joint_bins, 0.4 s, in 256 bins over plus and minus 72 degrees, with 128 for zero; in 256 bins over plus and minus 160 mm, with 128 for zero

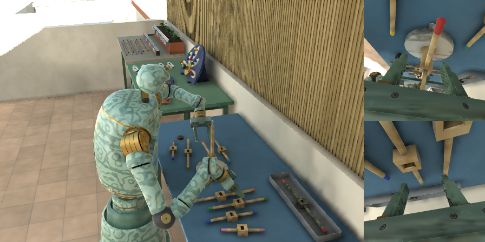R joints 35 31 -28 125 55 -102 58, 553 -179 69, 64 18 -75, -28 96 -1, 60. L joints 52 79 -45 137 115 -66 -12, 395 199 128, 12 -62 -77, 98 20 0, 60. Torso joints 204. Base. Camera 376 -1483 1058, -5 90 -44, 100 4 -3

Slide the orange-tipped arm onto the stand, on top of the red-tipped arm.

120 130 126 143 130 116 140 139 112 163 116 124 158 151 55 140 128 128 128 128
